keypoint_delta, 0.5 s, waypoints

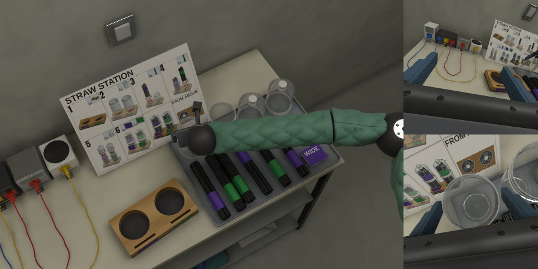R -55 1279 711, -18 80 58, 96 0 29, 101. L -314 1162 113, -42 12 90, 90 -8 43, 110. Base. Camera 1407, -1 88 48, 100 2 0

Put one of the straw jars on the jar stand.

R501498499500500500500500500 L500500500500500500500500500 B500500500
